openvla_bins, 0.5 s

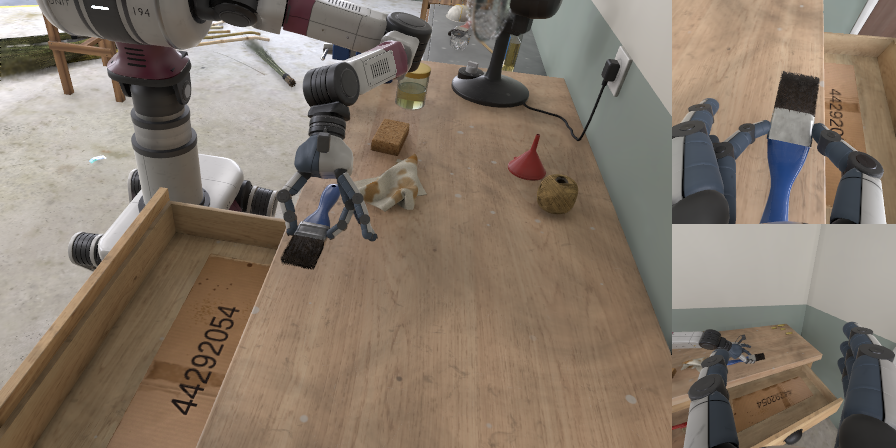R -443 -373 688, 79 47 -39, -57 34 -75, 126, tips 0 -75 145, 23 74 147, 0 74 147, -23 74 147. L -29 6 843, -9 99 -13, -99 -8 8, 44, tips 0 40 144, 23 -79 144, 0 -22 146, -23 -86 142. Camera 1486, 6 -78 -62

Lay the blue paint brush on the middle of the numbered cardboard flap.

128 128 128 128 128 128 255 128 128 128 128 128 128 128 128 128 128 128 128 43 142 101 128 126 124 60 128 128 128 128 128 128 128 128 128 128 128 128
